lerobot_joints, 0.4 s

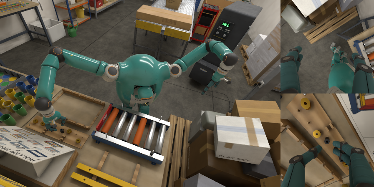R joints 70 123 -84 105 -69 65 -123, 278 -588 95, 0 1 -100, 45 -89 -1, 28, tips 0 -23 146, 12 22 147, -12 22 146. L joints 63 133 -28 117 -47 99 -43, 253 418 337, 0 0 -100, 45 -89 0, 126, tips 0 75 145, 12 -74 147, -12 -74 147. Torso joints 468. Base. Camera 773 -252 930, -64 22 -73, 20 97 12
{"right_j1.pos": 70.3, "right_j2.pos": 123.5, "right_j3.pos": -84.4, "right_j4.pos": 105.1, "right_j5.pos": -68.6, "right_j6.pos": 64.7, "right_j7.pos": -122.8, "right_grip.pos": 22, "right_thumb_x.pos": 0.0, "right_thumb_y.pos": -22.9, "right_thumb_z.pos": 145.5, "right_index_x.pos": 11.5, "right_index_y.pos": 22.0, "right_index_z.pos": 146.8, "right_middle_x.pos": -11.5, "right_middle_y.pos": 21.9, "right_middle_z.pos": 146.5, "left_j1.pos": 62.8, "left_j2.pos": 133.3, "left_j3.pos": -28.3, "left_j4.pos": 116.8, "left_j5.pos": -46.8, "left_j6.pos": 99.1, "left_j7.pos": -43.3, "left_grip.pos": 100, "left_thumb_x.pos": 0.0, "left_thumb_y.pos": 75.1, "left_thumb_z.pos": 145.4, "left_index_x.pos": 11.5, "left_index_y.pos": -74.1, "left_index_z.pos": 146.5, "left_middle_x.pos": -11.5, "left_middle_y.pos": -74.1, "left_middle_z.pos": 146.5, "t1.pos": 467.7, "forward.pos": 0.0, "left.pos": 0.0, "turn_left.pos": 0.0}

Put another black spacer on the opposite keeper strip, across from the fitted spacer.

{"right_j1.pos": 69.9, "right_j2.pos": 123.2, "right_j3.pos": -84.8, "right_j4.pos": 105.2, "right_j5.pos": -68.9, "right_j6.pos": 63.8, "right_j7.pos": -122.5, "right_grip.pos": 22, "right_thumb_x.pos": 0.0, "right_thumb_y.pos": -23.0, "right_thumb_z.pos": 145.5, "right_index_x.pos": 11.5, "right_index_y.pos": 22.4, "right_index_z.pos": 146.8, "right_middle_x.pos": -11.5, "right_middle_y.pos": 22.5, "right_middle_z.pos": 146.4, "left_j1.pos": 62.8, "left_j2.pos": 133.3, "left_j3.pos": -28.2, "left_j4.pos": 116.8, "left_j5.pos": -46.8, "left_j6.pos": 99.1, "left_j7.pos": -43.3, "left_grip.pos": 100, "left_thumb_x.pos": 0.0, "left_thumb_y.pos": 75.1, "left_thumb_z.pos": 145.4, "left_index_x.pos": 11.5, "left_index_y.pos": -74.1, "left_index_z.pos": 146.5, "left_middle_x.pos": -11.5, "left_middle_y.pos": -74.1, "left_middle_z.pos": 146.5, "t1.pos": 467.7, "forward.pos": -0.1, "left.pos": 0.0, "turn_left.pos": 0.0}
